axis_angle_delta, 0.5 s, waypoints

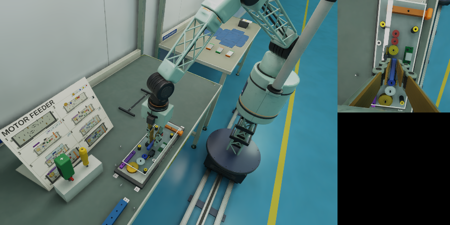R 417 792 876, 0 0 -100, -100 -1 0, 20. Base. Camera 113 1393 1705, 28 -68 -68, -86 -49 13

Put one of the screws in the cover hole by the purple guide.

position: 0.0 0.0 4.5
base: 0.0 0.0 0.0
